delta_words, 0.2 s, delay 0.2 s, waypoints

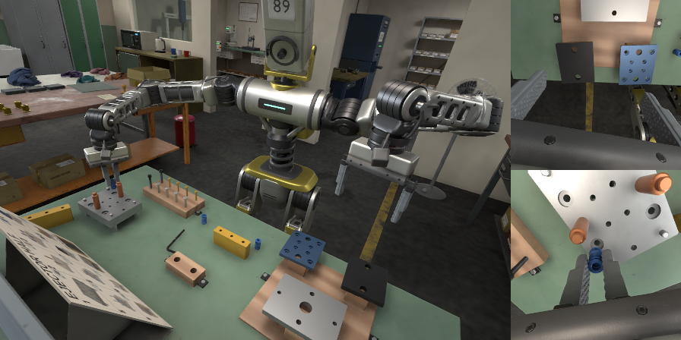R -429 488 755, 0 100 0, -76 1 -65, 16. L 256 298 453, 0 100 0, -72 0 69, 110. Base. Camera 590, 4 47 88, 100 -9 0

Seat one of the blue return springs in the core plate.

R down 10 near 5 ccw 1 close 16 L away 1 tipaway 0 B499500500
